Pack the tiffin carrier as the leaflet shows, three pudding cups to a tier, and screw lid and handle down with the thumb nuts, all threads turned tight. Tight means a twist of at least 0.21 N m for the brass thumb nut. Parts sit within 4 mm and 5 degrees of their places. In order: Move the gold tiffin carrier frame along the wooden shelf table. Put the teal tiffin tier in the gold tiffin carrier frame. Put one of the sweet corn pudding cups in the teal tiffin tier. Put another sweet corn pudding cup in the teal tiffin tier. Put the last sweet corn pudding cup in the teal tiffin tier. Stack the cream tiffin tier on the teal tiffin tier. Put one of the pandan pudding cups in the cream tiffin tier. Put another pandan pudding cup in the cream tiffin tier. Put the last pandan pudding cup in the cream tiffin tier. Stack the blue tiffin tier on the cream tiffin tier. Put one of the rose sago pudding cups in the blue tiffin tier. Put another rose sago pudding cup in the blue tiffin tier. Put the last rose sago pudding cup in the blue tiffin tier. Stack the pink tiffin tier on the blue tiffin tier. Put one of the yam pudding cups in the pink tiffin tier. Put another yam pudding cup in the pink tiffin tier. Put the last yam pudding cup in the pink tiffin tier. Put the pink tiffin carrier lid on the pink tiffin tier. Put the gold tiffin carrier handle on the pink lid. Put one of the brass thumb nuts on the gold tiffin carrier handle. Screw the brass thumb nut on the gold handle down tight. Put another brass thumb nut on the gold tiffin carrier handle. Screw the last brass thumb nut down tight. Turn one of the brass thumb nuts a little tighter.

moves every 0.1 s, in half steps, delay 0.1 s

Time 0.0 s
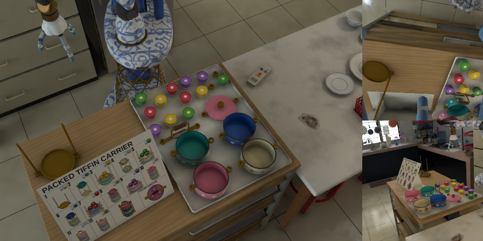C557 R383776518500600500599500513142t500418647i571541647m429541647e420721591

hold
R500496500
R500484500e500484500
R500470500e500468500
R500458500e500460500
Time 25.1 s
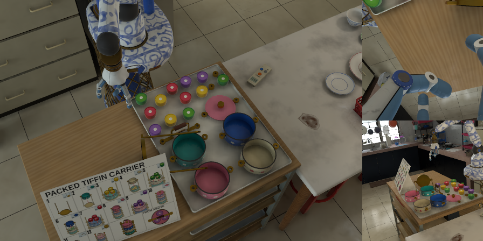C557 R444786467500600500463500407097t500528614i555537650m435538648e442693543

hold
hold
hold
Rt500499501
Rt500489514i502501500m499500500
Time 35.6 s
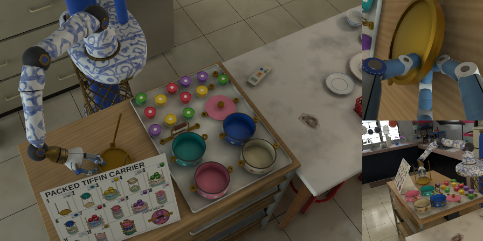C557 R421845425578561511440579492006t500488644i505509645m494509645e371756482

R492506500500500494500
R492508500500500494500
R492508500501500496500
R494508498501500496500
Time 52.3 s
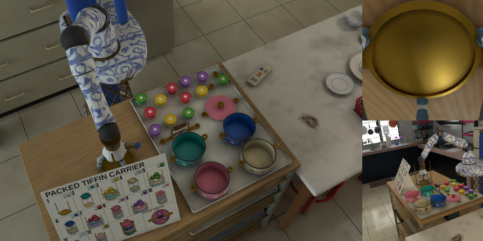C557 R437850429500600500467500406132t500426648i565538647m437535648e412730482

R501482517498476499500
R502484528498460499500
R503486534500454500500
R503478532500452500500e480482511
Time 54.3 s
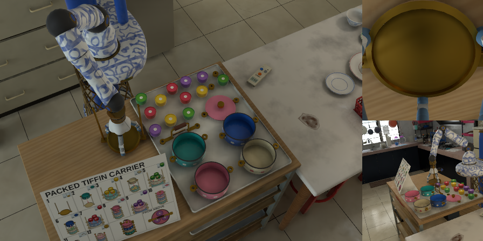C557 R440848458501600500590499456132t500426648i566537647m438536649e402719490

hold
hold
R499490502
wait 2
R499494502
R499500502
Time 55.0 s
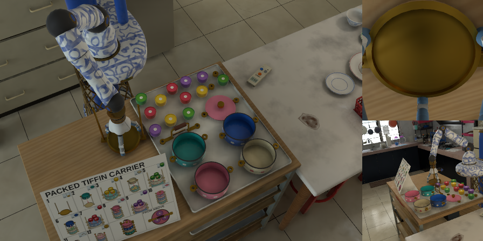C557 R440849458501600500590499456132t500426648i566537647m438536649e402720490

R499502502
R499500502
hold
Rt501527503i458477502m537481501
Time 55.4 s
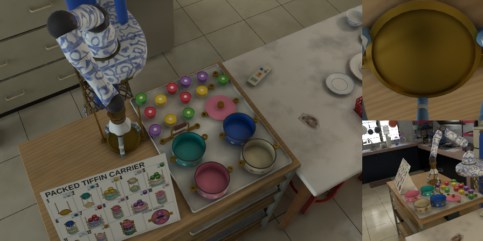C557 R440850458501600500590499456132t500426648i566537647m438536648e402720489

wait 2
R500504500499500502500t501514502i479488504m519491503
Rt500501500i500500501m501500500
Rt500499500i501500500m499500500
Rt500499500i501501500m499501500
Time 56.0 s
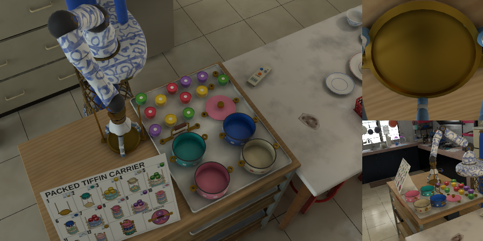C557 R440850458500600499590499456135t500425648i567538647m436537648e403720489

Rt500499501i501500501m499501501
Rt500498501i501501501m499501501
Rt500497501m499501501
hold
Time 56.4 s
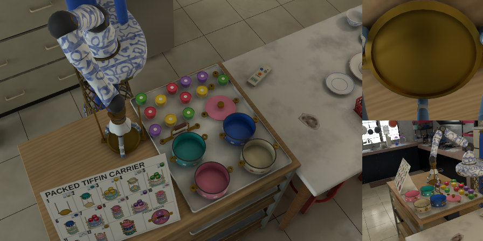C557 R440850458500600499590500456141t500421648i570540648m434538649e403721489

R500494500
R499480502t500500499
R499468502
R499466502t500499499i500500499m498501499
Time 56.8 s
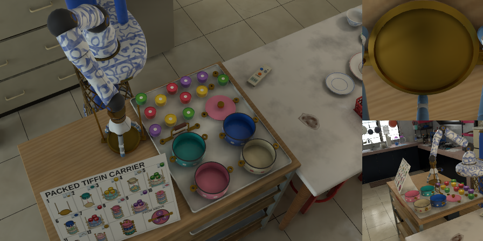C557 R440846458500600499590500456142t500420648i569540648m433539649e402718491

R500474500t500498499i501501499m497501498
Rm496502498
hold
hold
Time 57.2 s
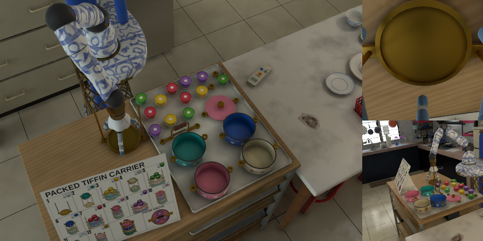C557 R440843458500600499590500456142t500419647i570540647m430541647e402716493

R500498500
Rt500502499i500500499m500500499
Rt500506502i491495503m509495503
Rt500519505i484491505m516490505
Rt500521506i484491505m516490505
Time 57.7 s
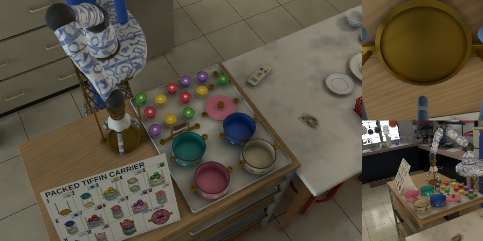C557 R440843458500600499590500456138t500422648i566538648m434538648e402716493

Ri483490503m517490503
Rt500509501i488493501m512493501
Rt500505500i491495500m510495500
Rt500505499i492496499m508496499
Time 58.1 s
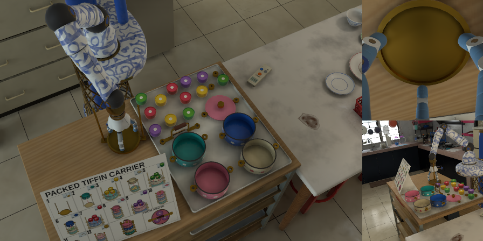C557 R440843458500600499590500456095t500443653i548527652m452527652e402716493

Rt500505499i493496499m507496499
Rt500507499i494496499m506497499
Rt500509498i494496498m506497498
Rt500510497i495497498m505497498
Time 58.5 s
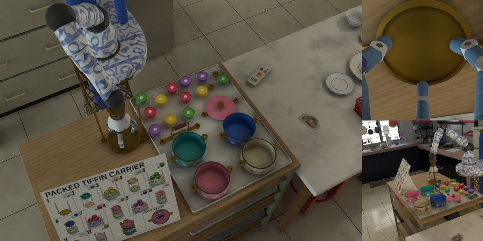C557 R440843458500600499590500456078t500450652i540523651m460523651e402716493

Rt500509497i495497498m505497498
Rt500509496i495497497m505497497
Ri495497497
Rm503498498
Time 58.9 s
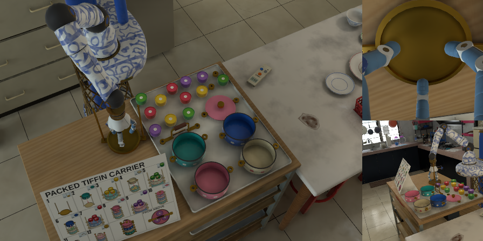C557 R440843458500600499590500456060t500462647i533519648m467519648e402716493

R501500498
hold
hold
hold
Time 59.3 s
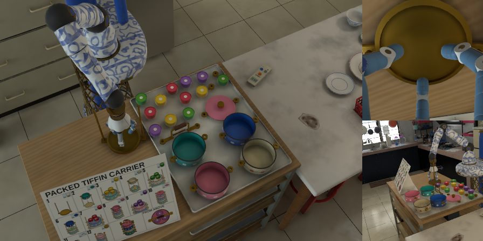C557 R440843458500600499590500456055t500464646i530517646m469518646e402716493

R499474502
R499446502
R499414502e477462545
R500392500
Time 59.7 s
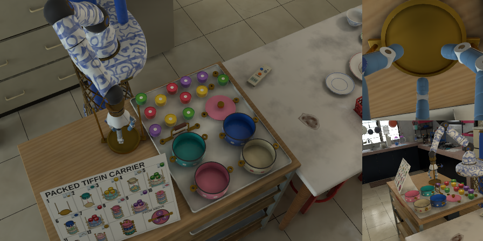C557 R440832458500600499590500456055t500464646i530517646m469518646e399710499

R500380500
R502376501
R502374501
R502374499502498499500e501466561
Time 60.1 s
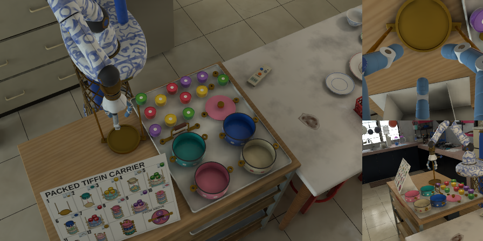C557 R440808458500600498590499456055t500464646i531517646m469518646e398702511

R505382489498492499500e502474551
R510400474490484499500
R519448449476468497500
R528496425465454498500
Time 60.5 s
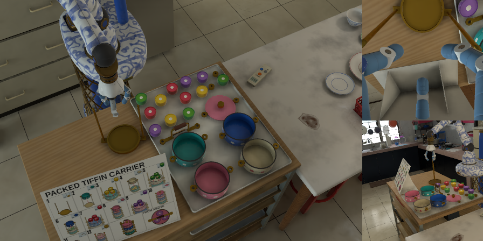C557 R441785453501600492593496464055t500464646i530517646m469518646e399695523

R532524411459448499500
R537538409457448498500
R539554416461454499500
R541570422466462501500
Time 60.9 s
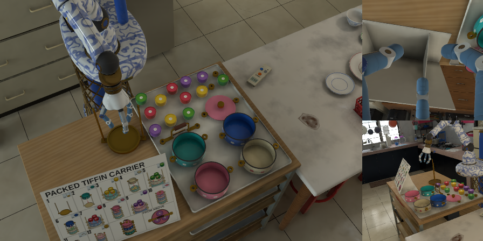C557 R450793432511592463599491507055t500464646i531517646m469518646e398700514

R541580431472472502500
R541584439478478504500e536542433
R542586441480482505500e546546436
R540588441480482503500
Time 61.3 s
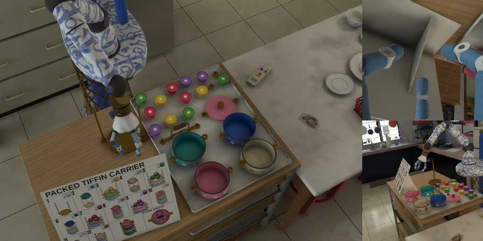C557 R459811418516586452596496526055t500464646i531517646m469518646e404710499

R537584444483486501500
R529578450489490501500
R520562460493494502500
R511546468
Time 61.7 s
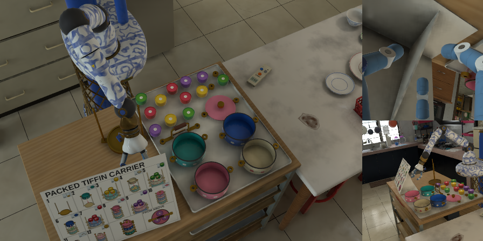C557 R465828407520582447594500534055t500464646i531517646m469518646e414721488

R507524483
R502508494
hold
hold
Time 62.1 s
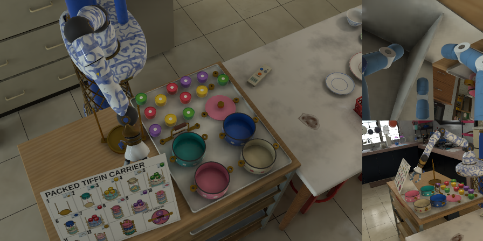C557 R466831405519582446594500534055t500464646i531517646m469518646e416724486

R505512491
R509526484
R510532480
R510532480
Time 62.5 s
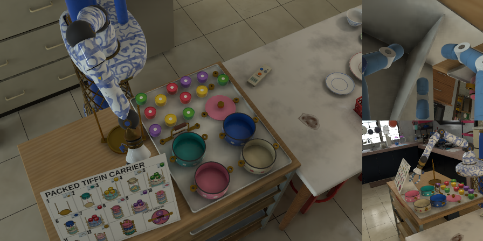C557 R467836402519582446594500534055t500464646i531517646m469518646e417729483

R510530480
R507526481
R503514488
hold
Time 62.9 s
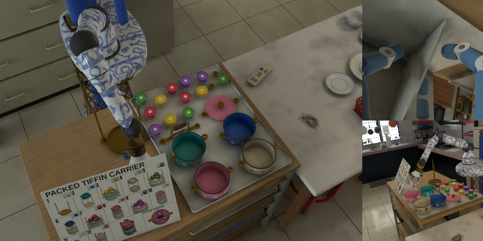C557 R469841398519582446594500534055t500464646i531517646m469518646e419734480

hold
Rt500495497i505503497m495503497
Rt500497494i503502494m497502494
hold
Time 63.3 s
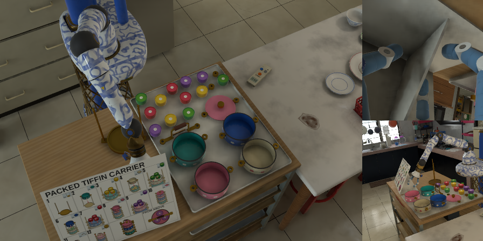C557 R469841398519582446594500534060t500461644i533519644m467519644e419734480

R500500500500502500500t500502494i499500494m501499494
Rt500504494i497498494m503498494
Ri496498494m504498494
Ri496498495m504498495
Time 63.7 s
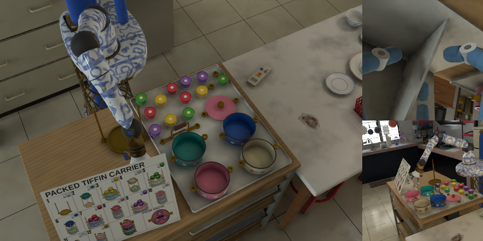C557 R469841398519582446594500533053t500465636i530517636m470517636e420734480

Rt500501499i496498497m504498497
Rt500502498i496498498m504498498
Rt500503497i496498499m504498499
Rt500503498i495497500
